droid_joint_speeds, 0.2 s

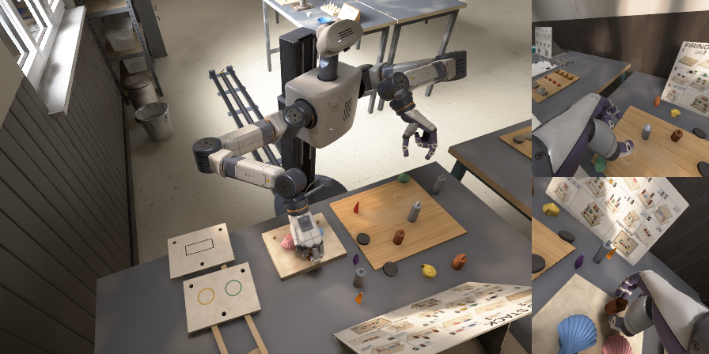R joints 60 100 -51 115 75 -67 42, 453 -507 68, 1 0 -100, 94 -35 1, 36, tips 15 22 124, 24 72 125, 6 72 125, -10 41 63, -22 39 57. L joints 113 11 -81 107 67 -98 134, 501 -90 213, 29 -45 -85, -86 -51 -2, 29, tips 16 -16 124, 15 -77 126, 6 -43 74, -10 -40 66, -21 -39 60. Torso joints 470. Base. Camera 778 -874 878, -57 41 -71, 65 76 -8

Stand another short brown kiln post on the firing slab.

[0.00, 0.00, 0.00, 0.00, 0.00, 0.00, 0.00, 0.63, 0.000, 0.000, 0.000, 0.000, 0.000, 0.000, 0.005, -0.003, 0.000, 0.000, -0.007, 0.002, 0.000, 0.000, 0.000, 0.00, 0.00, 0.00, 0.00, 0.00, 0.00, 0.00, 0.70, 0.000, 0.000, 0.000, 0.000, 0.000, 0.000, 0.000, 0.000, 0.000, 0.000, 0.000, 0.000, 0.000, 0.000, 0.000, 0.000, 0.000, 0.000, 0.00]
